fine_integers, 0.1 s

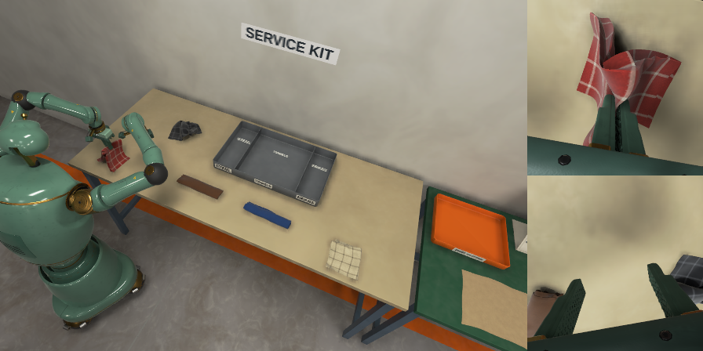R 526 -261 153, 26 0 -97, 69 70 18, 70. L 480 -31 95, 1 -11 -99, 3 99 -11, 3. Base. Camera -287 -1095 1287, 60 17 -78, 35 -93 7
52603,-26068,15308,11135,26758,1417,7040,47956,-3092,9508,504,31294,-1692,302,0,0,0

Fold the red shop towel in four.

52606,-26060,15299,11136,26757,1414,7040,47834,-3965,11554,496,31145,-3344,0,1,-2,-2
